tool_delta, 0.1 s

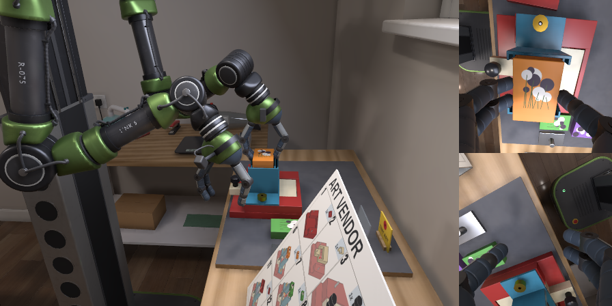R -29 380 655, 0 100 0, -89 0 46, 66, tips 0 -42 145, 12 41 147, -12 41 147. L 75 350 822, -1 100 1, 99 1 -15, 49, tips 0 33 145, 12 -33 147, -12 -32 147. Base. Camera 506, -2 39 92, 100 5 0

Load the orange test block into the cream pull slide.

R500500500500500500501t500500500m500500500 L500500520500500500485t500489498i500509498m500510498 B500500500
